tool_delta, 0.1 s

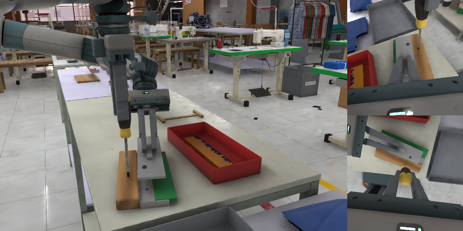R -119 198 636, 1 100 0, 36 0 -93, 31. L -69 315 709, 9 65 -76, -99 0 -12, 13. Base. Camera 389, -1 31 95, 100 2 0

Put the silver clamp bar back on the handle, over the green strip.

R499499504501499500469 L513498530501500500487 B500500500
